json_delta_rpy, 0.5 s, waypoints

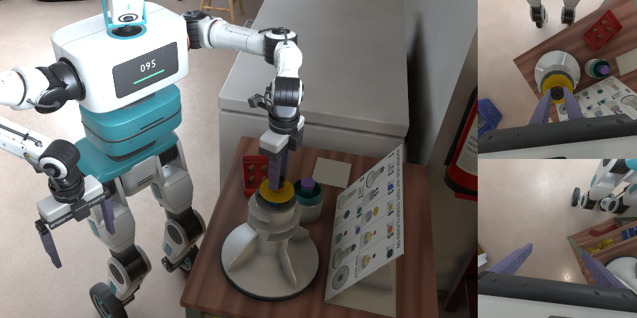R 357 -362 978, 0 0 -100, 0 100 0, 128. L 558 68 1040, 0 0 -100, -21 98 0, 30. Base. Camera 1111 -635 1881, -53 54 -66, 70 71 2

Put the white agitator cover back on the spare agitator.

{"right": {"position": {"x": 0.2, "y": 0.6, "z": 0.0}}, "left": {"position": {"x": -1.4, "y": 1.4, "z": 14.0}, "rotation": {"roll": 0.0, "pitch": 0.0, "yaw": 0.9}, "grip": 0.34}}
